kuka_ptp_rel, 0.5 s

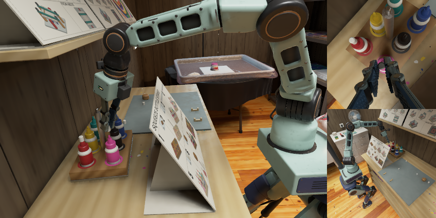R joints -50 38 -62 83 25 59 23, 638 36 1033, 32 -21 -92, -55 -83 -1, 14. Torso joints 277. Base. Camera 432 651 1342, 4 -92 -40, -100 -1 -7

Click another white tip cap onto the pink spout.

PTP_REL {A1 0.24, A2 1.60, A3 0.68, A4 1.01, A5 0.27, A6 -1.53, A7 0.86}
GRIP(3.7)
